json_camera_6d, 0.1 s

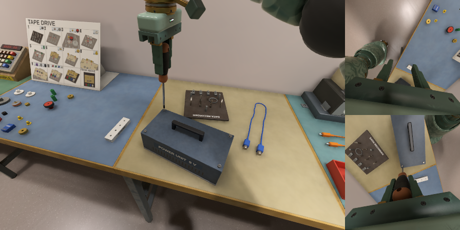R -25 -128 388, -1 73 69, -45 61 -65, 32. L -361 -65 261, 1 74 68, 0 -68 74, 50. Base. Head 0 43. Camera 1254, 0 -73 -68
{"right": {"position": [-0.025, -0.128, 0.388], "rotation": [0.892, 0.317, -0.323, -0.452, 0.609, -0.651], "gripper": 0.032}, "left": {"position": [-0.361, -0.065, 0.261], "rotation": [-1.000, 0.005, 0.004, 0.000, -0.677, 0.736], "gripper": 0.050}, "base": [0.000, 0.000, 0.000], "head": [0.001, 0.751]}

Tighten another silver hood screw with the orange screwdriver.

{"right": {"position": [-0.025, -0.129, 0.389], "rotation": [1.000, 0.016, 0.003, -0.009, 0.690, -0.724], "gripper": 0.000}, "left": {"position": [-0.361, -0.065, 0.261], "rotation": [-1.000, 0.004, 0.004, 0.000, -0.677, 0.736], "gripper": 0.050}, "base": [0.000, 0.000, 0.000], "head": [0.000, 0.752]}
